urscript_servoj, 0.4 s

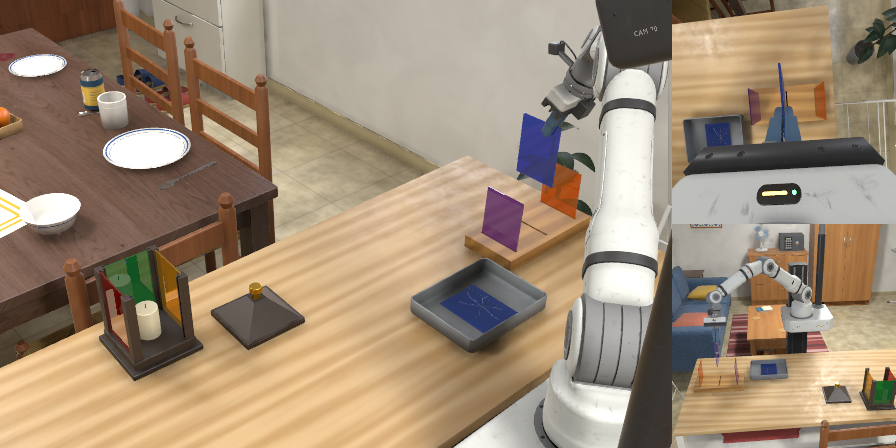R joints 52 47 65 24 54 117, 567 -537 276, 42 -1 -91, -2 -100 0, 2. Torso joints 593. Base. Camera -368 846 1097, 63 -55 -55, -65 -76 0
servoj([0.9138, 0.8275, 1.1397, 0.4205, 0.9354, 2.0363])
rq_move(250)
set_torso([0.593])
set_base([0.000, 0.000, 0.0000])

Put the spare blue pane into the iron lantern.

servoj([0.8136, 0.6747, 1.2811, 0.4277, 0.9763, 1.9618])
rq_move(254)
set_base([0.000, 0.000, 0.0002])
